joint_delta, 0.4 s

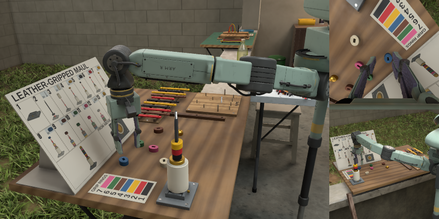R joints -45 107 95 51 74 98 -118, 848 215 74, -1 0 -100, 93 37 -1, 42. Torso joints 606. Base. Camera 735 983 492, 0 -92 -38, -100 1 -4

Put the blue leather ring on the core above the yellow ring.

R541487513449509490461500 B500500500
